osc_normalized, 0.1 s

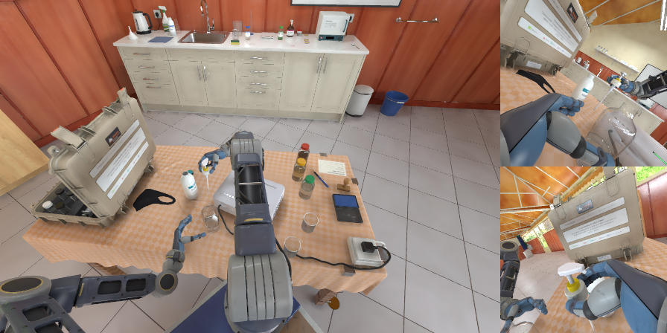R 711 -286 183, -56 77 -33, 81 59 0, 30, tips 12 18 104, 20 61 105, 5 61 105, -8 36 48. L 559 -133 93, 7 -99 -10, -100 -7 -1, 81, tips 13 11 103, 18 -89 104, 3 -90 105, -11 -90 102. Camera 125 -52 829, 54 -44 -72, -63 -77 0

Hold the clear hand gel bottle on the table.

[0.000, 0.000, 0.000, 0.000, 0.000, 0.000, 0.62, 0.000, 0.000, 0.000, 0.000, 0.000, 0.000, 0.000, 0.000, 0.000, 0.000, 0.000, 0.000, 0.000, 0.000, 0.000, 0.000, 0.000, 0.000, -1.00, 0.000, 0.000, 0.000, 0.000, 0.000, 0.000, 0.000, 0.000, 0.000, 0.000, 0.000, 0.000]
